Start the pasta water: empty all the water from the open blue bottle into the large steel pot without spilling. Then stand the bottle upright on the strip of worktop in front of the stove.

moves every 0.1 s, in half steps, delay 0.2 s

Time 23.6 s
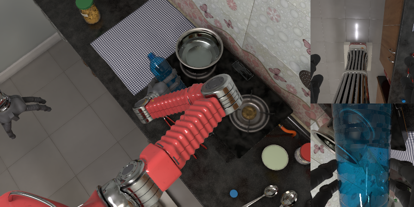C568 R475799386530552580415553498073t519457646i518546647m482545647r482458647e523718333 L361736327500600500578500562126t518574647i518426647m482426647r482574647e315686260

R437548479524492530500
R441548481523492528500
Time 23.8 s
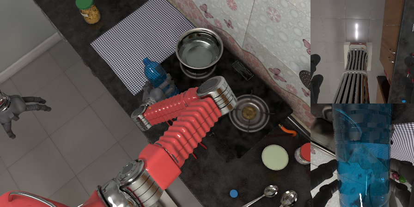C568 R467804384522548585410543499073t519457646i518546647m482545647r482458647e520724334 L361736327500600500578500562126t518574647i518426647m482426647r482574647e315686260

R448548483523492528500
R451554483523490528500
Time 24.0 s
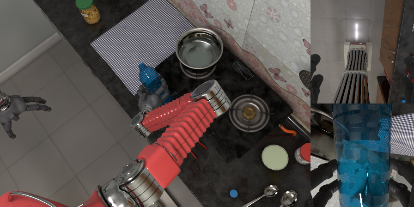C568 R460810382515542590406533500073t519457646i518546647m482545647r482458647e516731335 L361736327500600500578500562126t518574647i518426647m482426647r482574647e315686260

R456552487524490527500
R464550488523490525500
